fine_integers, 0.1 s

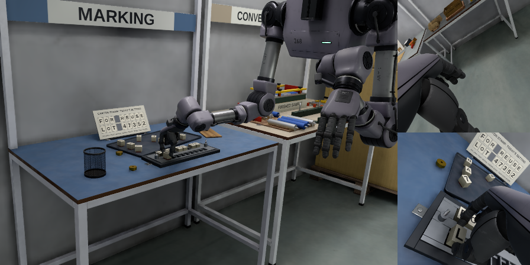R 431 -361 43, 0 0 -100, 11 -99 0, 13, tips 15 27 124, 22 66 125, 5 45 63, -12 43 56, -28 40 51. L 380 331 260, 1 0 -100, -91 -42 -1, 96, tips 15 12 123, 26 -105 124, 5 -106 125, -16 -106 122, -40 -102 103. Base. Camera 1109 854 501, -54 -80 -26, -83 55 5
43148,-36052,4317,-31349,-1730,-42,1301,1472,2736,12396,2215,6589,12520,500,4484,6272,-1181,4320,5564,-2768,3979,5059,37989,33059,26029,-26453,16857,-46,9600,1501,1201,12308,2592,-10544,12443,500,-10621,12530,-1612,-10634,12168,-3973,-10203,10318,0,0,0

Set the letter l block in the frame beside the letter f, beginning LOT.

43149,-36052,3817,-31350,-1726,-52,0,1764,4123,12022,2116,5292,12124,500,4488,6266,-1161,4330,5566,-2724,3898,5125,37994,33048,26030,-26454,16857,-50,9600,1500,1194,12310,2591,-10540,12445,500,-10616,12531,-1612,-10633,12168,-3972,-10201,10319,9,-8,0
